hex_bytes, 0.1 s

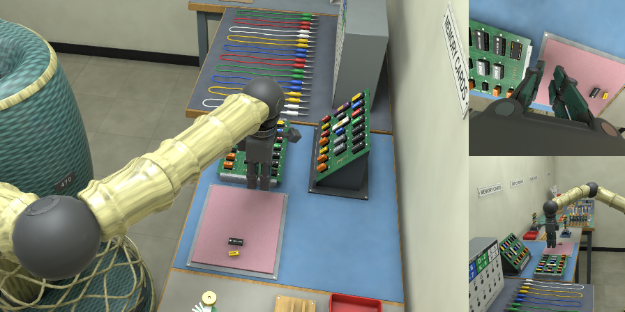R 57 838 796, 0 100 0, -17 0 -99, 20. Camera 911, 0 69 72, 100 0 0

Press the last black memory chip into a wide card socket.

7BD93780780B7FA7F7D27
